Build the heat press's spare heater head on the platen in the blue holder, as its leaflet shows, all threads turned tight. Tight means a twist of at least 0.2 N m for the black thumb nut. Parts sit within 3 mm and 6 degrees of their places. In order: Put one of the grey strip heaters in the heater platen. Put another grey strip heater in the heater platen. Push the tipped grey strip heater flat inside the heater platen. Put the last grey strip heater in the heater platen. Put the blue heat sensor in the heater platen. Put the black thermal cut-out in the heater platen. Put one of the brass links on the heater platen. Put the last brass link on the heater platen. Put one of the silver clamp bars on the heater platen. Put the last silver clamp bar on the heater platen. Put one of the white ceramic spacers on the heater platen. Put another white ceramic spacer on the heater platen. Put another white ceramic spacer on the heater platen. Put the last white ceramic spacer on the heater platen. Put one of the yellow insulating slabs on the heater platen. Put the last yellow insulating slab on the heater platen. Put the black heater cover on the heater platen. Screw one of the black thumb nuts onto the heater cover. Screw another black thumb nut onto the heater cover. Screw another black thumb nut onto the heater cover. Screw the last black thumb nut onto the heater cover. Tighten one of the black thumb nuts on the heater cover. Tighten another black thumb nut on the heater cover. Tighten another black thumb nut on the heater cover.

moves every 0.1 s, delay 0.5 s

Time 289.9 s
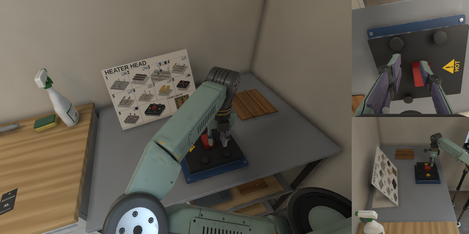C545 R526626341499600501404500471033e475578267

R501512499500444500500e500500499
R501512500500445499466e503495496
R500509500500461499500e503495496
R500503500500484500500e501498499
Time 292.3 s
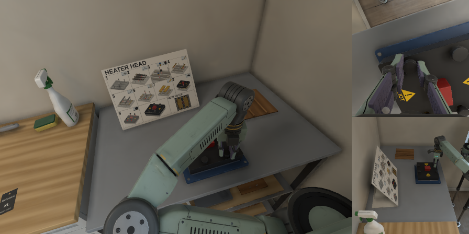C545 R531634336500600500401500515024e470592272

R500500499500561500500e500500500
R500500499500561500500e500499499
R500500499500562500500e501496498
R500500499500560500500e499502500
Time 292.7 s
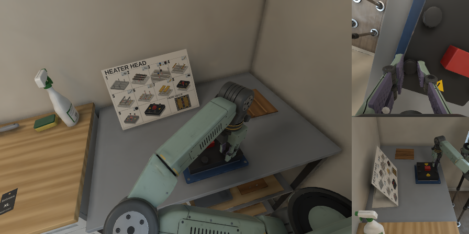C545 R531634336500600500450500587024e470592272

R500500499500556500500e499502500
R500500499500537500500e500500500
R500500499500513500500
hold
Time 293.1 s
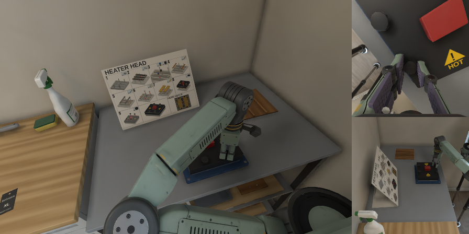C545 R531634336501600500547500588024e470592272

R500500499500500500500
R500500499500504500500
R500500499500522500500e500498498
R500500499500541500500e501495496
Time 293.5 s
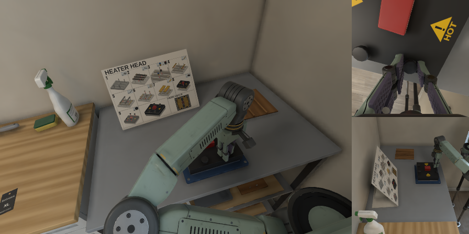C545 R531634336500600500586500551024e470592272

R500500499500551500500e499502500
R500500499500554500500e498506502
R500500499500554500500e498509505
R500500499500550500500
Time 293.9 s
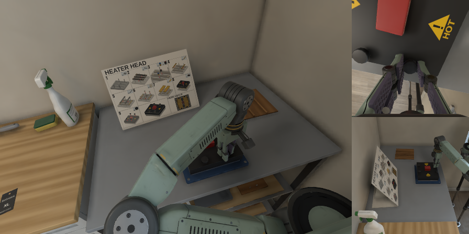C545 R531634336500600500592500539023e470592272

R500500499500533500500
hold
R500500500500503500500
hold
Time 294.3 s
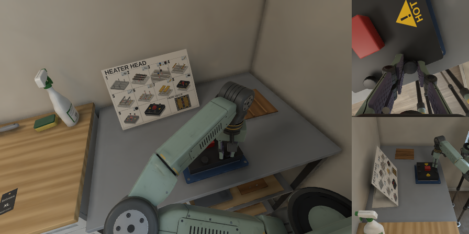C545 R531634336500600500593500464023e470594273

R500500499500501500516
Re500497497
hold
hold
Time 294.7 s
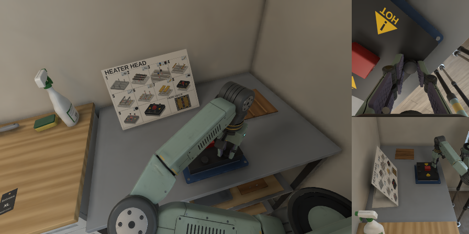C545 R531634336500600500579500439023e469599276

hold
R500500501
R500498501
R500489500
R500478499
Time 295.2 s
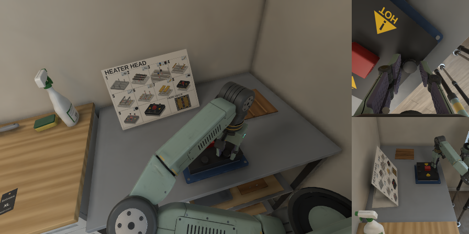C545 R531634335500600500579500439040e469598275

R500464498
R501455496500500500530e507476501
R503450493e509472499
R503452490e509474498
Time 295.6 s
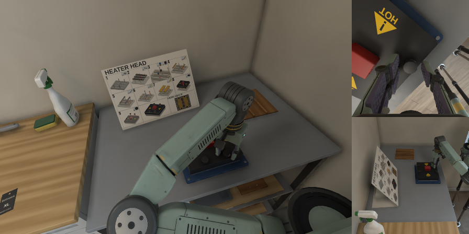C545 R531634335500600500579500439040e469598275

R503460491e508479498
R502472493e506485499
R501486496
R501495499
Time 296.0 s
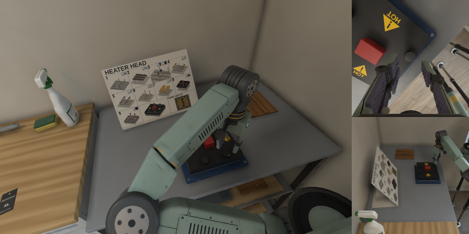C545 R531617334500600500579500439044e472588275

hold
R500500500
hold
hold
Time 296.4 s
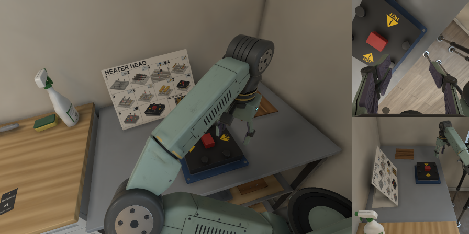C545 R532602331500600500579500439070e474581275

hold
hold
hold
hold
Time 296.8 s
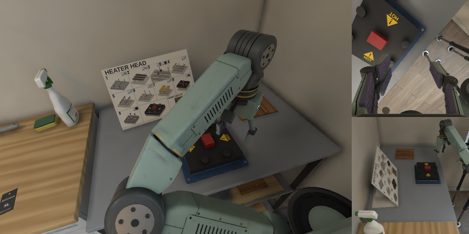C545 R532602331500600500579500439070e474581275

hold
hold
hold
hold
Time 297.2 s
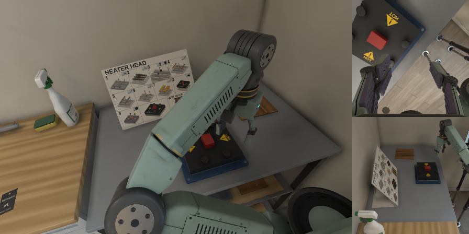C545 R532602331500600500579500439070e474581275

hold
hold
hold
hold
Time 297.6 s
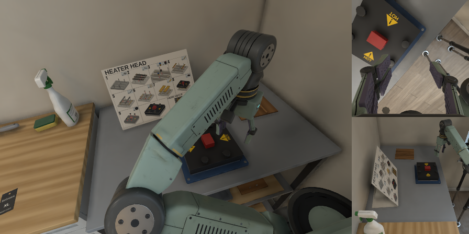C545 R532602331500600500579500439070e474581275

done
